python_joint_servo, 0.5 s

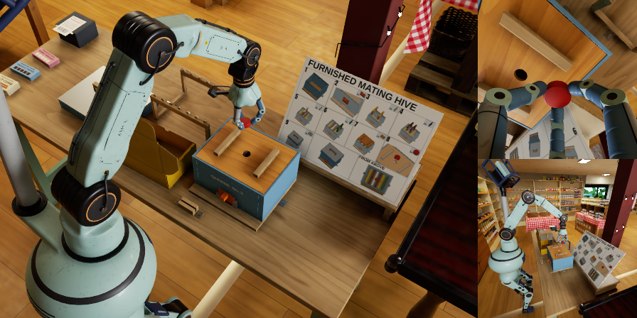R joints 4 25 97 -4 51 -14, 496 -53 215, -2 -6 -100, 98 20 -3, 30, tips 0 -23 146, 20 12 147, -19 11 146. Torso joints 291. Base. Camera -295 -681 1284, 48 40 -78, 64 -77 0
arm.servo_j([0.074, 0.439, 1.697, -0.069, 0.899, -0.237])
arm.gripper.move(0.030)
arm.move_thumb(0.000, -0.023, 0.146)
arm.move_index(0.020, 0.012, 0.147)
arm.move_middle(-0.019, 0.011, 0.146)
torso.move(0.291)
base.move(0.000, 0.000, 0.000)

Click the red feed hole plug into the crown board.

arm.servo_j([0.187, 0.386, 1.880, -0.057, 0.780, -0.224])
arm.gripper.move(0.016)
arm.move_thumb(0.000, -0.011, 0.142)
arm.move_index(0.005, 0.002, 0.139)
arm.move_middle(-0.005, 0.003, 0.139)
